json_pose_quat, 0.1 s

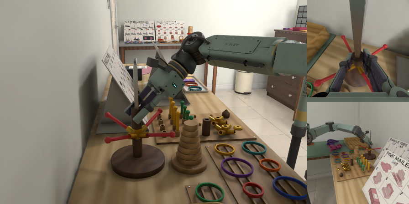R 768 -297 142, 73 -16 -67, -20 -98 1, 28. Base. Camera 1105 224 399, -57 -75 -34, -80 60 0
{"arm": {"position": [0.768, -0.297, 0.142], "rotation": [0.045, 0.908, -0.092, 0.406], "gripper": 0.028}, "base": [0.000, 0.000, 0.000]}

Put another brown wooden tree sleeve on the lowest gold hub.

{"arm": {"position": [0.768, -0.297, 0.141], "gripper": 0.042}}
